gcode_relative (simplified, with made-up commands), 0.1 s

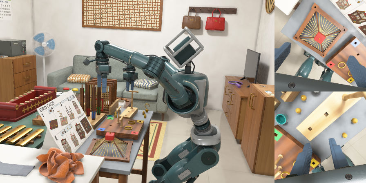R 428 -267 220, 0 1 -100, -54 -84 -1, 34. L 460 330 362, 0 0 -100, 48 -88 0, 110. Base. Camera 55 1657 689, 16 -96 -24, -98 -17 5

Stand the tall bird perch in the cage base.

T1 G91 G1 X-2.0 Y-17.8 Z0.1 A-0.1 B0.0 C4.0 S34.3
